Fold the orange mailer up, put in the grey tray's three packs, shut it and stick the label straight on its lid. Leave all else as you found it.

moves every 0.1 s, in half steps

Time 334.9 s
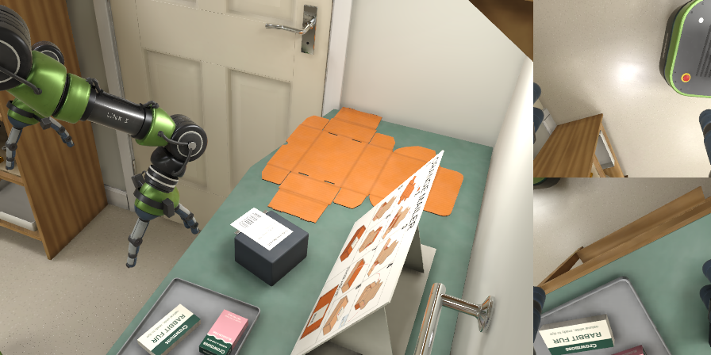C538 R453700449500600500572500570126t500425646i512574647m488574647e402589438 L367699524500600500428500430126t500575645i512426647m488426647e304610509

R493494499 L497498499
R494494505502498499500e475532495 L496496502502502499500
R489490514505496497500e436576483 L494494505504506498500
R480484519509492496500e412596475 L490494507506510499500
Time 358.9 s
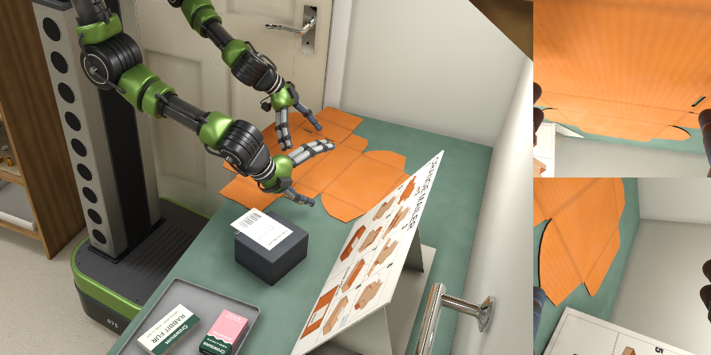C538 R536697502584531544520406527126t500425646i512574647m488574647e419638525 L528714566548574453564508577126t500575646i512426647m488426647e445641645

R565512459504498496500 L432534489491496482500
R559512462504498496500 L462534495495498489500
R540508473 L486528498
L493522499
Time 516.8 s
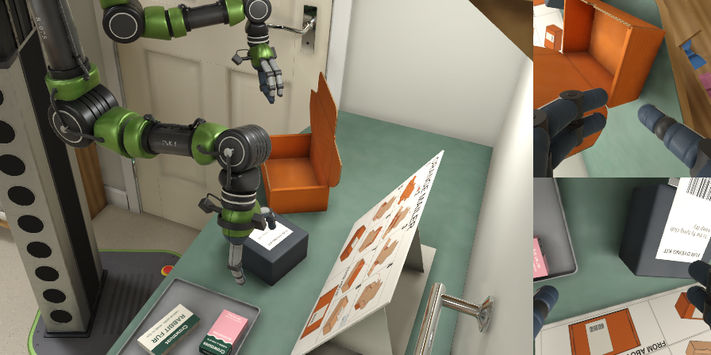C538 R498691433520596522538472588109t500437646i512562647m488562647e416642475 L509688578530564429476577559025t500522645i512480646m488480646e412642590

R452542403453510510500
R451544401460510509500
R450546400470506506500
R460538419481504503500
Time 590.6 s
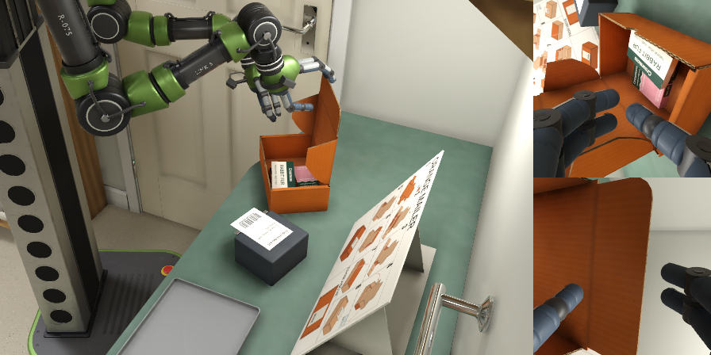C538 R533656527576554536549416523065t500458645i512540647m488540646e423641484 L509689554536548420494587549006t500512646i512489647m488489647e403642590

L505526488
R497498499 L505526487
L505524487
L503518492
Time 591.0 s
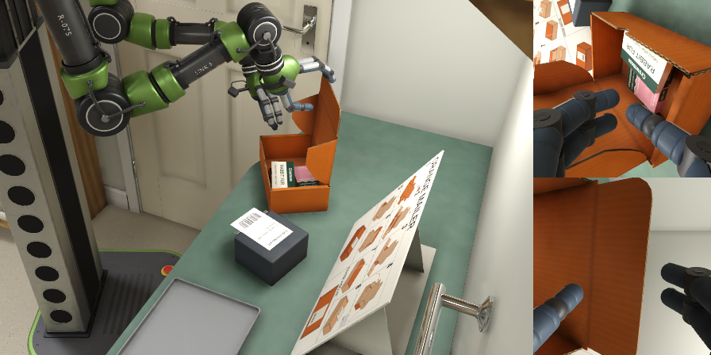C538 R533656527576554536549416523065t500458645i512540647m488540646e423641484 L510693552536548420494587550006t500512646i512489647m488489647e405642590

hold
hold
L497500499
L497508499
L497518499
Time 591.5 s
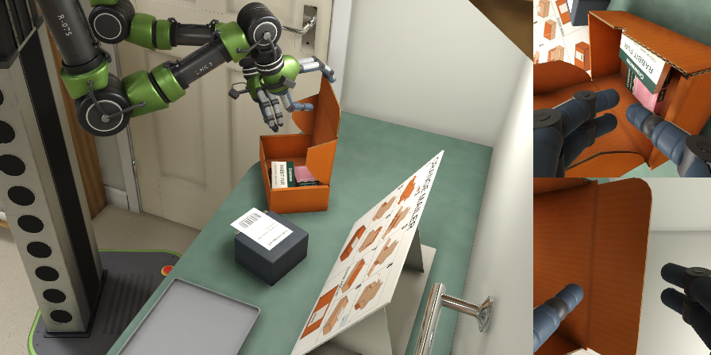C538 R533656527576554536549416523065t500458645i512540647m488540646e423641484 L510695552536548420494587550006t500512646i512489647m488489647e405642590

L497526499
L498526501
L498528501
L498526501
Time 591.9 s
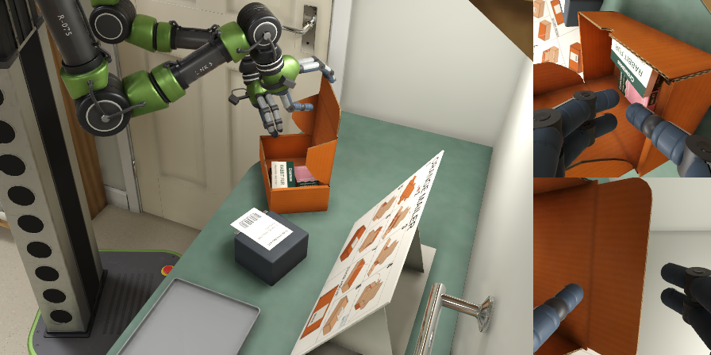C538 R533656527576554536549416523065t500458645i512540647m488540646e423641484 L510700552536548420494587550006t500512646i512489647m488489647e406642590

L499518498
Lt500504501
Lt500508503
Lt500510503
Lt500511504
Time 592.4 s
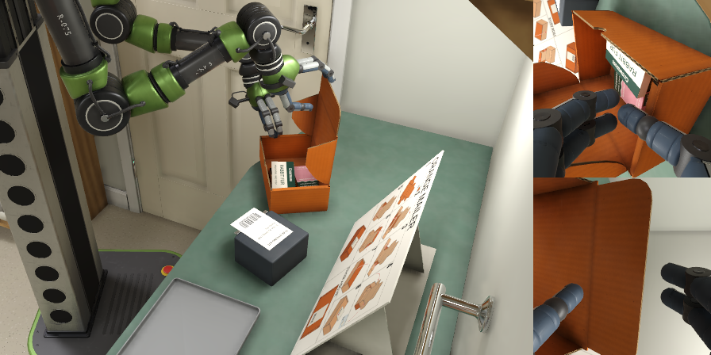C538 R533656527576554536549416523065t500458645i512540647m488540646e423641484 L510701552537548420494587550000t500505643i512489647m488489647e406642590

Lt500513505
Lt500514505
R499500498 Lt500515505
R500500496 Lt500516505
Lt500517505
R501500497 Lt500518505
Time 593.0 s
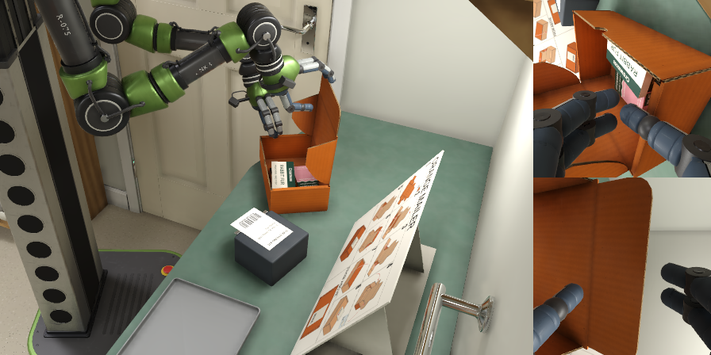C538 R533656527576554536549416523065t500458645i512540647m488540646e423641484 L510701552537548420494586550001t500507643i512489647m488489647e406642590

Lt500519506
Lt500519506
L497510499t500520506
R514502502 L497512499t500520505
